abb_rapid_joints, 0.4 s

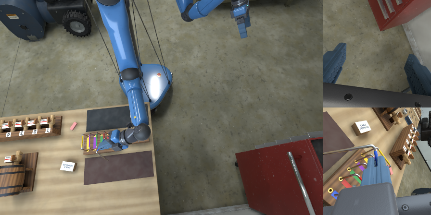R joints 48 21 82 -66 -95 17, 253 -708 180, -67 -61 -42, -59 10 80, 3. L joints -13 29 121 0 -110 -161, 607 99 351, 62 -14 -77, 5 -98 21, 94. Torso joints 707. Base. Camera 545 -663 964, -16 31 -94, 88 48 0
T_ROB_R: MoveAbsJ [47.8,20.9,81.6,-65.7,-95.3,16.6], vmax, fine, tool0;
T_ROB_R: g_MoveTo 3.3;
T_ROB_L: MoveAbsJ [-12.5,28.5,121.4,0.1,-110.2,-160.6], vmax, fine, tool0;
T_ROB_L: g_MoveTo 94.0;
Set_torso [706.6];
Set_base [0.0,0.0,0.0];

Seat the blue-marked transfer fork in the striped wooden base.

T_ROB_R: MoveAbsJ [39.8,8.0,83.6,-80.2,-86.8,5.9], vmax, fine, tool0;
T_ROB_R: g_MoveTo 0.3;
T_ROB_L: MoveAbsJ [-12.6,28.5,121.4,0.0,-110.2,-160.5], vmax, fine, tool0;
Set_base [0.0,0.1,0.0];
